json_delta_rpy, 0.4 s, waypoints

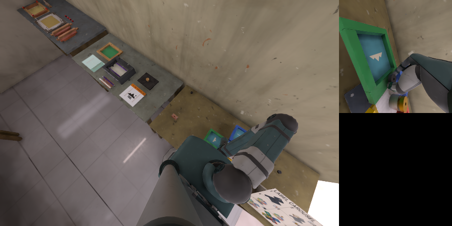R 353 -65 941, 16 -42 -89, 94 34 0, 11, tips 15 27 124, 16 64 125, 7 44 66. Base. Camera -18 210 1912, 27 24 -93, 66 -75 0

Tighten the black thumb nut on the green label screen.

{"arm": {"position": {"x": 0.4, "y": -1.1, "z": 0.4}, "rotation": {"roll": 8.5, "pitch": 3.2, "yaw": -10.7}, "grip": 0.00, "thumb": {"thumb_x": 2.5, "thumb_y": 21.8, "thumb_z": -7.0}, "index": {"index_x": 2.7, "index_y": -21.0, "index_z": -8.1}, "middle": {"middle_x": 0.0, "middle_y": 0.0, "middle_z": -3.5}}}
